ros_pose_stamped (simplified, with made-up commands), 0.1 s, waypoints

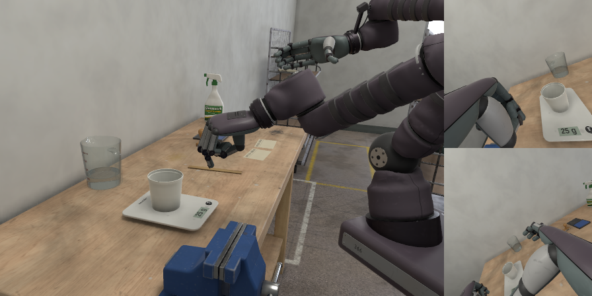R 209 -407 408, 88 24 -42, 26 -96 -1, 114, tips 15 -48 120, 21 134 124, 4 133 123, -13 134 119, -31 133 100. L 504 -317 192, 22 -27 -94, -87 38 -31, 0, tips 22 -47 90, 15 -43 141, 6 -35 80, -9 -32 70, -22 -31 63. Camera 814 348 466, -43 -85 -31, -90 44 3
right_pose: {position: {x: 0.2090, y: -0.4071, z: 0.4082}, orientation: {x: -0.834, y: -0.110, z: -0.535, w: 0.075}}
right_gripper: {position: 0.1142}
right_thumb: {thumb_x: 0.0150, thumb_y: -0.0480, thumb_z: 0.1202}
right_index: {index_x: 0.0212, index_y: 0.1336, index_z: 0.1236}
right_middle: {middle_x: 0.0038, middle_y: 0.1335, middle_z: 0.1234}
right_ring: {ring_x: -0.0127, ring_y: 0.1345, ring_z: 0.1188}
right_little: {little_x: -0.0310, little_y: 0.1334, little_z: 0.1002}
left_pose: {position: {x: 0.5035, y: -0.3167, z: 0.1919}, orientation: {x: -0.531, y: 0.829, z: -0.174, w: 0.020}}
left_gripper: {position: 0.0000}
left_thumb: {thumb_x: 0.0216, thumb_y: -0.0468, thumb_z: 0.0896}
left_index: {index_x: 0.0154, index_y: -0.0430, index_z: 0.1409}
left_middle: {middle_x: 0.0063, middle_y: -0.0350, middle_z: 0.0799}
left_ring: {ring_x: -0.0087, ring_y: -0.0323, ring_z: 0.0703}
left_little: {little_x: -0.0219, little_y: -0.0312, little_z: 0.0629}

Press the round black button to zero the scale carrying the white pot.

right_pose: {position: {x: 0.2080, y: -0.4062, z: 0.4090}, orientation: {x: -0.834, y: -0.110, z: -0.536, w: 0.075}}
right_thumb: {thumb_x: 0.0149, thumb_y: -0.0479, thumb_z: 0.1196}
right_index: {index_x: 0.0211, index_y: 0.1328, index_z: 0.1240}
right_middle: {middle_x: 0.0038, middle_y: 0.1340, middle_z: 0.1229}
right_ring: {ring_x: -0.0126, ring_y: 0.1344, ring_z: 0.1193}
left_pose: {position: {x: 0.4569, y: -0.3908, z: 0.1514}, orientation: {x: -0.432, y: 0.879, z: -0.190, w: 0.066}}
left_thumb: {thumb_x: 0.0216, thumb_y: -0.0467, thumb_z: 0.0895}
left_index: {index_x: 0.0151, index_y: -0.0431, index_z: 0.1409}
left_middle: {middle_x: 0.0063, middle_y: -0.0351, middle_z: 0.0799}
left_ring: {ring_x: -0.0087, ring_y: -0.0325, ring_z: 0.0703}
left_little: {little_x: -0.0222, little_y: -0.0311, little_z: 0.0627}
